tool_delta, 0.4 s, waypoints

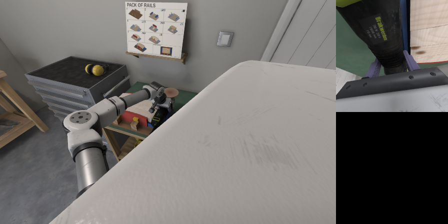R -22 558 648, 16 91 39, -93 1 38, 59. Base. Head -52 42. Camera 666, 0 67 74, 100 0 0

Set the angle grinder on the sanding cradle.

R504500503499499500490 B500500500 E501500
